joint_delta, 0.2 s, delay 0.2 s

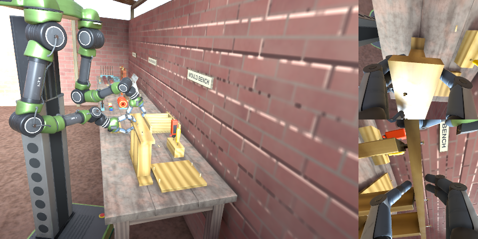R joints -63 -25 114 -38 -51 55, 386 68 268, 92 40 3, 0 -6 100, 27, tips 0 -22 144, 12 22 146, -12 22 146. L joints -14 -20 135 -23 -82 -147, 373 192 255, 0 0 -100, 92 39 0, 44, tips 0 30 143, 12 -31 145, -12 -31 145. Torso joints 749. Base. Camera 699 -1208 745, -3 95 -31, 100 6 8

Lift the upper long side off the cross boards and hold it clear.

R535526485530511455507t500496501i500503501m500503501 L500499502501502500485t500469488i500524494m500525494 B500500500
